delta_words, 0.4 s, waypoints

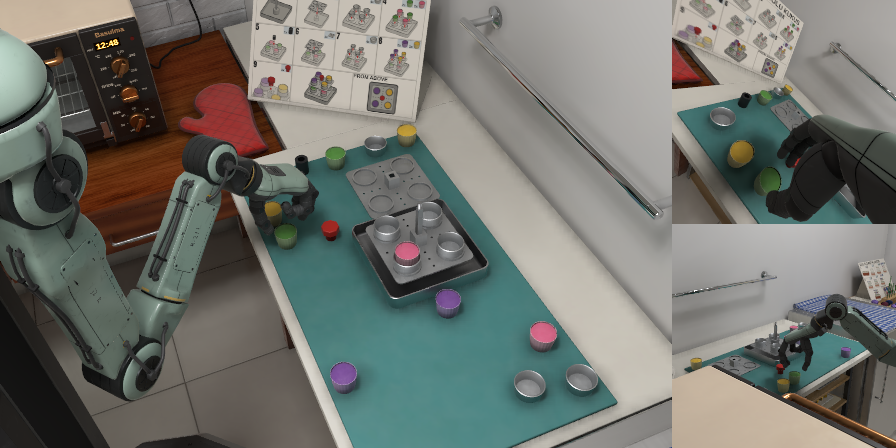R -157 984 966, 1 100 -1, 80 0 60, 51, tips 19 21 148, 31 91 150, 8 91 150, -13 48 79. Camera 1866, -4 72 69, 100 6 0

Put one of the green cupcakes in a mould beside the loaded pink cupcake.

R left 1 down 37 away 1 tipleft 1 open 1t500500500i500500500m500500500r500500500
